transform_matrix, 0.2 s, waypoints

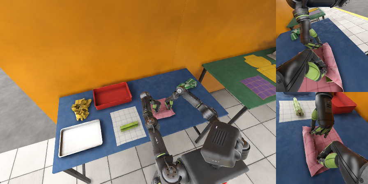R 569 -88 859, -45 3 -90, 65 70 -30, 0, tips 14 42 125, 23 49 125, 6 52 127, -10 43 56, -22 42 51. L 576 34 863, -36 1 -93, -13 99 6, 0, tips 15 -33 123, 21 -46 124, 4 -43 124, -12 -47 121, -28 -88 110. Base. Camera -35 405 1909, 64 -19 -74, -31 -95 -2
right matrix: -0.620 0.646 -0.445 0.569 0.711 0.703 0.029 -0.088 0.332 -0.298 -0.895 0.859; gripper: 0.000; thumb: 0.014 0.042 0.125; index: 0.023 0.049 0.125; middle: 0.006 0.052 0.127; ring: -0.010 0.043 0.056; little: -0.022 0.042 0.051
left matrix: -0.926 -0.126 -0.356 0.576 -0.140 0.990 0.013 0.034 0.351 0.062 -0.934 0.863; gripper: 0.000; thumb: 0.015 -0.033 0.123; index: 0.021 -0.046 0.124; middle: 0.004 -0.043 0.124; ring: -0.012 -0.047 0.121; little: -0.028 -0.088 0.110
base: 0.000 0.000 0.000

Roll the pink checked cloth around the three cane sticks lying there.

right matrix: -0.619 0.643 -0.450 0.570 0.710 0.703 0.028 -0.087 0.335 -0.302 -0.893 0.857; thumb: 0.019 0.072 0.110; index: 0.019 0.034 0.118; middle: 0.005 0.035 0.117; little: -0.021 0.041 0.051
left matrix: -0.927 -0.127 -0.353 0.576 -0.142 0.990 0.016 0.035 0.348 0.064 -0.935 0.863; thumb: 0.018 -0.055 0.115; index: 0.019 -0.033 0.117; middle: 0.005 -0.039 0.121; ring: -0.013 -0.048 0.121; little: -0.028 -0.089 0.109
